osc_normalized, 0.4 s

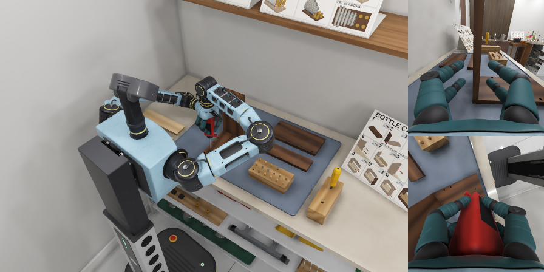R 354 -53 246, -2 1 -100, -97 25 2, 16, tips 21 -15 128, 19 17 129, -19 17 129, -19 -17 129. L 557 81 117, 14 -99 2, -99 -14 2, 40, tips 19 28 131, 19 -28 131, -19 -28 130, -19 28 131. Base. Camera -395 -849 1291, 47 53 -71, 69 -72 -8

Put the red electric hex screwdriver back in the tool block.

[0.065, -0.336, 0.257, -0.005, -0.013, -0.067, 0.99, 0.000, 0.000, 0.000, 0.000, 0.000, 0.000, 0.000, 0.000, 0.000, 0.000, 0.000, 0.000, 0.000, -0.001, 0.000, 0.000, 0.000, 0.000, 0.29, 0.000, 0.000, 0.000, 0.000, 0.000, 0.000, 0.000, 0.000, 0.000, 0.000, 0.000, 0.000, 0.000, 0.000, 0.000]
